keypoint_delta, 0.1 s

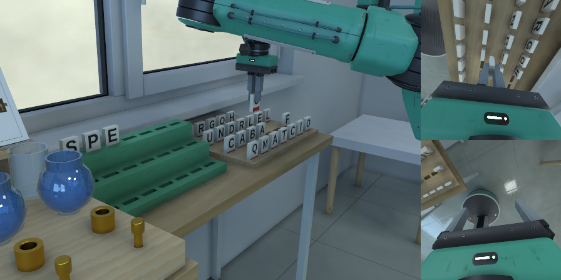R 500 104 1350, 0 100 0, 78 0 63, 110. L 133 266 1186, 0 100 1, -79 -1 62, 11. Base. Camera 369, 1 32 95, 100 -2 0

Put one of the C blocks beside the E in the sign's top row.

R500500500 L458493465508499493491499506 B500500500
